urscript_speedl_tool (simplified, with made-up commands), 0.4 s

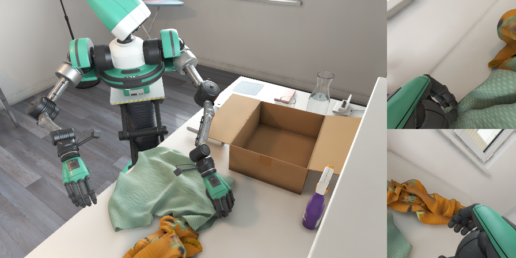R -373 696 576, 17 94 -29, 46 -34 -82, 52, tips 15 13 125, 21 80 126, 4 80 126, -12 81 122, -28 83 109. L 46 826 591, 15 95 -27, -43 31 85, 0, tips 15 -44 121, 21 -58 125, 4 -60 125, -13 -57 122, -28 -58 110. Camera 852, -3 60 80, 100 5 0

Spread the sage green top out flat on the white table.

right: speedl(in_tool([0.000, 0.000, 0.000, 0.00, 0.00, 0.00]), a=5)
right: rq_move(119)
right: set_thumb([0.000, 0.000, 0.000])
right: set_index([0.000, 0.000, 0.000])
right: set_middle([0.000, 0.000, 0.000])
right: set_ring([0.000, 0.000, 0.000])
right: set_little([0.000, 0.000, 0.000])
left: speedl(in_tool([0.000, -0.001, -0.001, 0.00, 0.00, 0.00]), a=5)
left: rq_move(169)
left: set_thumb([-0.004, 0.032, 0.005])
left: set_index([-0.001, -0.023, 0.003])
left: set_middle([0.001, -0.015, 0.001])
left: set_ring([0.001, -0.016, -0.003])
left: set_little([0.003, -0.020, -0.001])
